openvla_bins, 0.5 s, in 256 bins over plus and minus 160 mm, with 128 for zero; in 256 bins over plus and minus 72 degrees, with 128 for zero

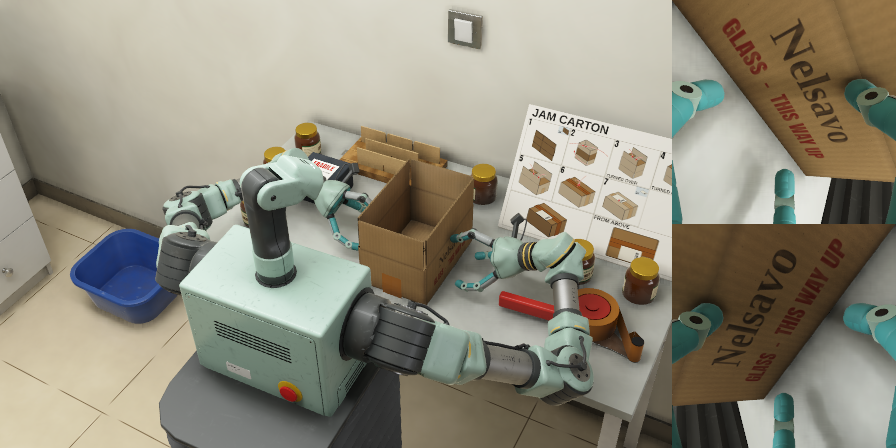R 290 79 1894, -72 7 69, 44 81 39, 97, tips 0 -57 147, 49 28 146, -49 28 147. L 81 6 2001, 80 60 -9, 31 -54 -78, 97, tips 0 57 147, 48 -28 147, -49 -27 146. Base. Camera 1380, -7 -75 -65

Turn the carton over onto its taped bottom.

146 123 108 124 132 123 176 128 128 128 128 128 128 128 128 128 108 110 128 132 124 133 177 128 128 128 128 128 128 128 128 128 128 128 128
